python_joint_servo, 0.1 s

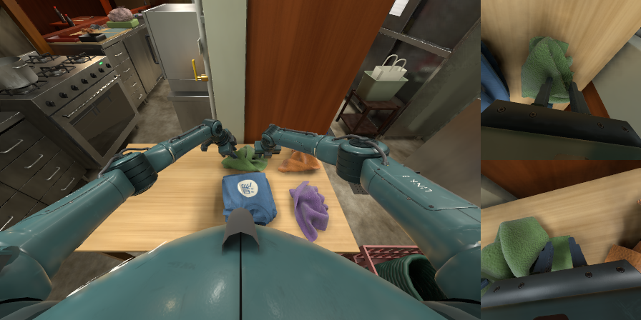R joints 69 10 -100 42 69 -49 -136, 647 -117 827, 37 0 -93, 1 -100 0, 30. L joints 61 7 -69 41 70 -55 -60, 635 29 860, 26 -36 -89, 97 10 24, 33. Torso joints 483. Base. Head 0 49. Camera 107 0 1408, 66 0 -75, 0 -100 0
right.servo_j([1.203, 0.166, -1.742, 0.740, 1.198, -0.858, -2.369])
right.gripper.move(0.030)
left.servo_j([1.059, 0.117, -1.196, 0.722, 1.219, -0.957, -1.042])
left.gripper.move(0.033)
torso.move(0.483)
base.move(0.000, 0.000, 0.000)
head.move(0.001, 0.851)

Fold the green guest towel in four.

right.servo_j([1.203, 0.166, -1.742, 0.739, 1.198, -0.858, -2.370])
left.servo_j([1.054, 0.126, -1.199, 0.741, 1.213, -0.956, -1.030])
left.gripper.move(0.026)
head.move(0.002, 0.851)
